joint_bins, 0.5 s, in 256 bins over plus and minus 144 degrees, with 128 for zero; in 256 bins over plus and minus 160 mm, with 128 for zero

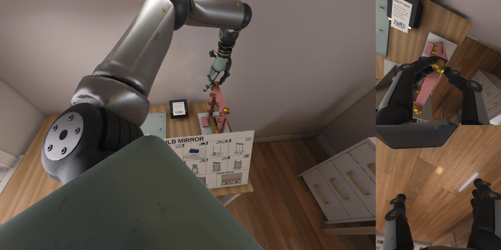R joints 10 25 -116 39 -2 -18 111, 92 -352 411, 0 -12 -99, 100 4 -1, 126, tips 0 -79 143, 23 77 145, 0 78 144, -23 78 145. L joints 114 34 -139 60 -71 34 -84, 635 428 1058, -4 1 -100, 96 -28 -4, 19, tips 0 20 144, 23 -11 146, 0 -17 146, -23 -88 141. Torso joints 808. Base. Head 49 53. Camera 103 56 1527, 40 45 -80, 75 -66 0

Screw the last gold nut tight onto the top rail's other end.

128 128 128 128 128 128 128 255 128 128 128 128 128 128 128 128 128 128 128 128 129 131 129 132 128 123 76 9 128 128 128 128 128 128 128 128 128 128 128 128 127 128 128 128 128 128
